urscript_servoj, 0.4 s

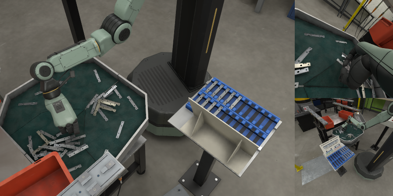R joints -16 35 63 38 -87 -74, 641 294 30, 0 3 -100, -3 100 3, 0, tips 22 43 129, 24 69 131, 8 52 78, -13 50 71. Torso joints 452. Base. Camera 620 923 1010, -26 -52 -81, -89 45 -1
servoj([-0.2732, 0.6090, 1.0923, 0.6573, -1.5194, -1.2969])
rq_move(255)
set_thumb([0.022, 0.043, 0.129])
set_index([0.024, 0.069, 0.131])
set_middle([0.008, 0.052, 0.078])
set_ring([-0.013, 0.050, 0.071])
set_torso([0.452])
set_base([0.000, 0.000, 0.0000])

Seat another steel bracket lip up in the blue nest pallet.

servoj([-0.2721, 0.5849, 1.1355, 0.6575, -1.5368, -1.2848])
set_thumb([0.023, 0.049, 0.126])
set_index([0.025, 0.064, 0.128])
set_middle([0.008, 0.053, 0.076])
set_ring([-0.013, 0.051, 0.068])
set_base([0.000, 0.000, 0.0002])
